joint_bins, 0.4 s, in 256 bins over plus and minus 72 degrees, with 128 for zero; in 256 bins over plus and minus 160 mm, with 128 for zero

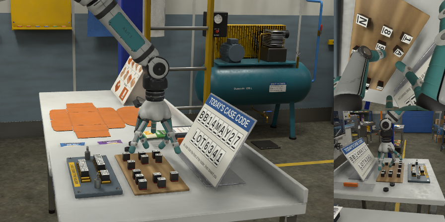R joints 2 62 76 0 42 34, 690 -23 64, 0 0 -100, 81 -59 0, 93, tips 0 -24 147, 111 -36 130, 13 18 147, -69 95 129, -111 -36 130. Torso joints 863. Base. Camera 178 -1453 563, 35 90 -25, 93 -35 2

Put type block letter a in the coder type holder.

128 135 118 129 132 130 151 128 128 128 128 128 128 128 128 128 128 128 128 128 128 128 128 128 128 128
